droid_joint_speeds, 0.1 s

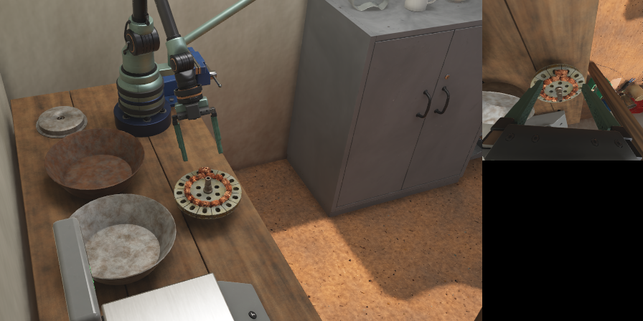R joints -11 -2 142 15 24, 359 72 127, 42 8 -90, 19 97 18, 80. Camera 1347 -273 967, -70 32 -64, 38 92 5

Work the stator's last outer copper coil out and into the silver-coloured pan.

[0.01, 0.10, -0.14, 0.19, 0.00, 0.25]
